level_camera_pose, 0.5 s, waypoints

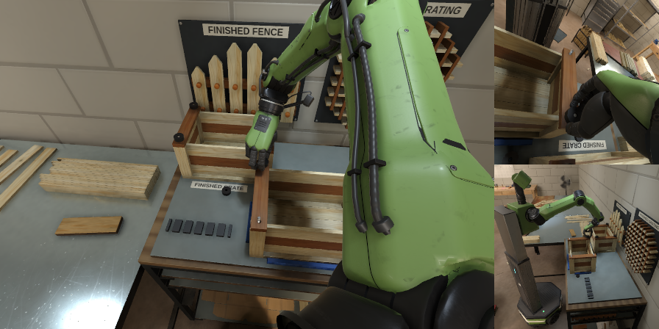R 44 475 458, 1 100 6, -49 6 -87, 26, tips 15 25 125, 24 67 126, 6 66 126, -10 40 66. Base. Head -35 47. Camera 1517, 0 73 68, 100 0 0
R511619365501600506451506413026t500500500i500500500m500500500r500500500 B500500500 E500500

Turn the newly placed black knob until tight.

R511619365499600508444506418007t504539484i497478492m499481492r500500495
